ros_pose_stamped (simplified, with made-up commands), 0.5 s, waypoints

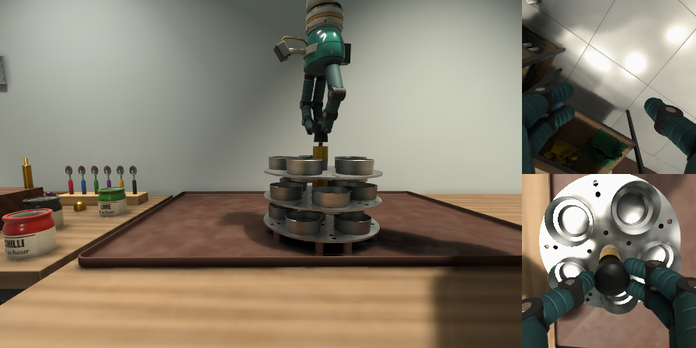R 373 -438 196, 0 -1 -100, 82 -57 0, 25, tips 0 -20 145, 12 21 146, -12 22 147. L 456 358 177, 0 0 -100, 24 97 0, 66, tips 0 42 145, 12 -41 147, -12 -40 147. Base. Head -46 7. Camera 158 -66 160, 69 -71 -12, -72 -70 0
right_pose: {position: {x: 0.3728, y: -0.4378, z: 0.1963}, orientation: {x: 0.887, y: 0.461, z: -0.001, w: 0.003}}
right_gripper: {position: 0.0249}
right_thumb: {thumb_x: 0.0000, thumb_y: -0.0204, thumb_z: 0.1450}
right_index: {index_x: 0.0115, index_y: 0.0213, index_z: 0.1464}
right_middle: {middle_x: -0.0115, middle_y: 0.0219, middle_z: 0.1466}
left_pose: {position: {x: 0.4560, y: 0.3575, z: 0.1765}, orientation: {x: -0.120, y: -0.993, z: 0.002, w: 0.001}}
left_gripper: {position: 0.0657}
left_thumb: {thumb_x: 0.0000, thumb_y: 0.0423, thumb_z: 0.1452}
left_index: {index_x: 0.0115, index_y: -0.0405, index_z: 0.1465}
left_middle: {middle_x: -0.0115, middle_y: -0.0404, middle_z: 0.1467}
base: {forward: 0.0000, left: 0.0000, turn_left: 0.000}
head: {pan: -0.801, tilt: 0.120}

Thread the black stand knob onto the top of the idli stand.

right_pose: {position: {x: 0.3733, y: -0.4378, z: 0.1930}, orientation: {x: 0.887, y: 0.461, z: 0.000, w: 0.004}}
right_gripper: {position: 0.0100}
right_thumb: {thumb_x: 0.0000, thumb_y: -0.0063, thumb_z: 0.1397}
right_index: {index_x: 0.0115, index_y: 0.0111, index_z: 0.1433}
right_middle: {middle_x: -0.0115, middle_y: 0.0107, middle_z: 0.1433}
left_pose: {position: {x: 0.4559, y: 0.3572, z: 0.1764}, orientation: {x: -0.120, y: -0.993, z: 0.002, w: 0.001}}
left_gripper: {position: 0.0668}
left_thumb: {thumb_x: 0.0000, thumb_y: 0.0425, thumb_z: 0.1451}
left_index: {index_x: 0.0115, index_y: -0.0404, index_z: 0.1464}
left_middle: {middle_x: -0.0115, middle_y: -0.0408, middle_z: 0.1467}
base: {forward: 0.0000, left: -0.0001, turn_left: 0.000}
head: {pan: -0.798, tilt: 0.120}
